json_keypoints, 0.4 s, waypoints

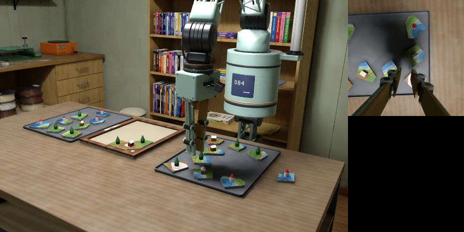R 932 168 883, -1 -1 -100, 98 -17 -1, 29. Camera 1838 663 1298, -81 -51 -29, -54 84 2
{"arm": {"points": [933.1, 169.1, 1003.1, 907.9, 172.3, 883.2, 956.6, 163.7, 883.0]}}

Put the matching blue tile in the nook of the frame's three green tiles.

{"arm": {"points": [963.3, 312.6, 995.4, 939.1, 319.5, 875.5, 986.9, 306.8, 875.3]}}
